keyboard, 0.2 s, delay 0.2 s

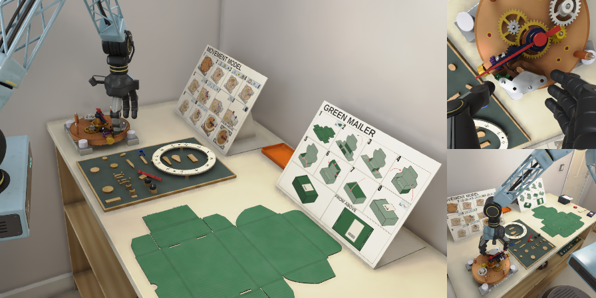R -324 722 1528, -1 100 2, 6 -2 100, 98, tips 0 -61 176, 30 59 178, 0 60 178, -30 59 178. Base. Camera 804, 2 47 88, 100 -5 0

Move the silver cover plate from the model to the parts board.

> f3 x1
